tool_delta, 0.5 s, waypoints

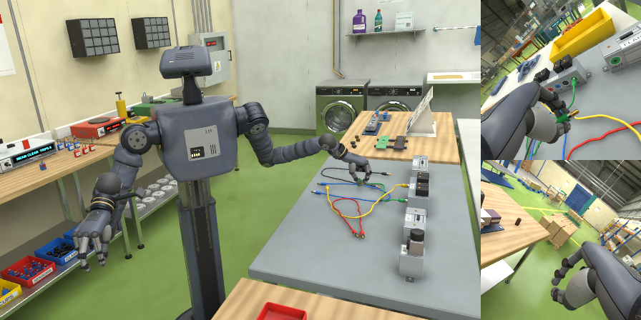R -402 534 823, -1 93 -35, -13 -35 -93, 19, tips 11 23 124, 20 37 119, 4 78 126, -10 41 60, -22 40 54. L 459 646 1482, 18 98 -1, -98 18 10, 10, tips 15 -33 124, 23 -58 126, 7 -58 125, -10 -42 56, -21 -41 52. Base. Camera 778, -3 33 94, 100 8 0

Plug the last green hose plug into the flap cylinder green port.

R500500500500500500499t500500500i500501500r500500500l501500499 L572476496516507437490t503471488i497515494m498514493r500498499l500500500 B500500500
